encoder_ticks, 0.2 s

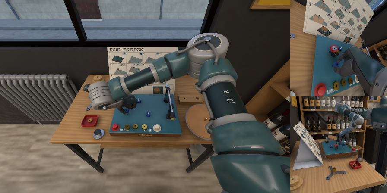R joints 104 20 -110 112 -109 99 -43, 492 -25 898, 0 0 -100, 70 -72 0, 7, tips 15 32 124, 15 63 126, 7 45 63, -10 42 56, -22 42 51. Torso joints 623. Base. Camera 132 -23 1346, 68 -18 -71, -26 -97 0
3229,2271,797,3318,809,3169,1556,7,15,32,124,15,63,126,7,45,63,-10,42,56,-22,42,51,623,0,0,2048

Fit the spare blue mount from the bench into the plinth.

3229,2271,797,3319,808,3169,1556,0,16,40,122,17,54,123,7,45,63,-11,42,56,-21,42,51,623,0,0,2048
